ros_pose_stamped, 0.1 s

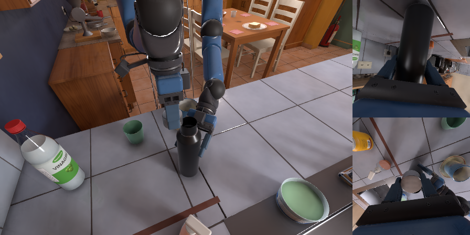R 709 -239 276, 10 -1 -99, -98 20 -10, 48. L 716 -193 124, 57 -69 -44, 77 64 0, 70. Camera 989 -322 559, -68 23 -70, 37 93 -5
right_pose: {position: {x: 0.7092, y: -0.2386, z: 0.2765}, orientation: {x: -0.632, y: 0.773, z: -0.034, w: 0.037}}
right_gripper: {position: 0.0482}
left_pose: {position: {x: 0.7164, y: -0.1929, z: 0.1242}, orientation: {x: 0.360, y: 0.767, z: -0.226, w: 0.481}}
left_gripper: {position: 0.0703}

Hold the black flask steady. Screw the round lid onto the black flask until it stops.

right_pose: {position: {x: 0.7166, y: -0.2016, z: 0.2831}, orientation: {x: -0.653, y: 0.757, z: -0.012, w: 0.012}}
right_gripper: {position: 0.0369}
left_pose: {position: {x: 0.7159, y: -0.1931, z: 0.1242}, orientation: {x: 0.360, y: 0.767, z: -0.226, w: 0.480}}
left_gripper: {position: 0.0580}
